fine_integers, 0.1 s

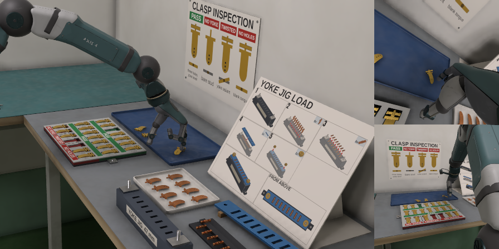R 137 -630 42, -2 21 -98, 10 -97 -21, 57, tips 15 -2 125, 15 96 125, 6 44 74. Base. Camera -1359 -509 672, 93 -11 -35, -10 -99 6
13673,-63016,4222,-29286,-1452,164,5675,1500,-199,12462,1489,9568,12535,613,4385,7411,0,0,0

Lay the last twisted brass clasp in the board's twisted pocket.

13674,-63025,3709,-29292,-1466,146,5649,1532,-177,12431,1487,9518,12545,615,4388,7396,-3,-1,0
